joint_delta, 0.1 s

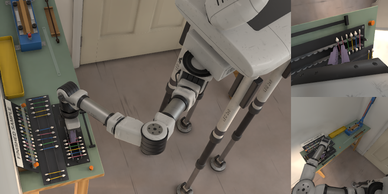R joints -28 102 98 107 92 96 123, 707 -131 825, 12 32 -94, 33 88 34, 11. Torso joints 549. Camera 1195 551 2441, -44 -34 -83, -77 62 15

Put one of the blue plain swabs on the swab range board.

R500500499500500500500505
